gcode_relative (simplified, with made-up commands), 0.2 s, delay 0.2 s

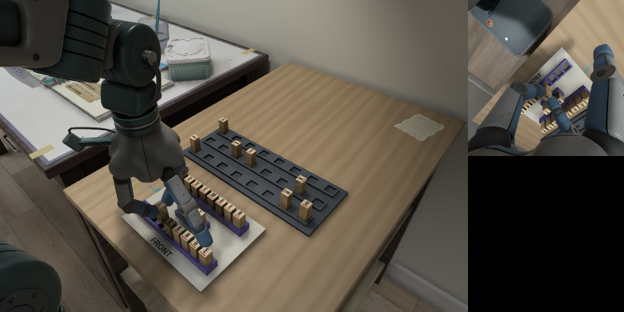R 415 -46 82, 0 0 -100, 100 0 0, 11, tips 0 -15 157, 112 0 147, 0 15 157, -111 0 148. Base. Camera 236 -398 499, 54 53 -65, 68 -73 -3

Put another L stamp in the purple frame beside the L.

G91 G1 X-0.9 Y-0.5 Z-3.1 A0.0 B0.0 C0.0 S0.0
